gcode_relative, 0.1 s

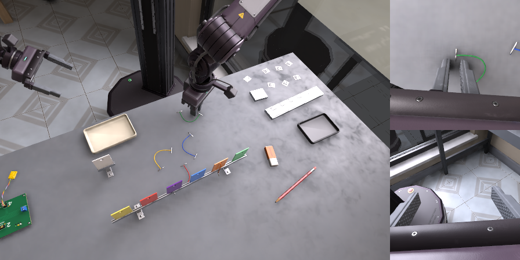R 410 -52 807, -30 80 -52, 93 36 1, 110. L 330 387 812, 0 -1 -100, 98 -18 0, 15. Camera 749 499 1410, -50 -12 -86, -38 92 9

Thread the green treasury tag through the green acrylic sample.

T2 G91 G1 X0.0 Y0.0 Z0.0 A0.0 B0.0 C0.0 S10.2
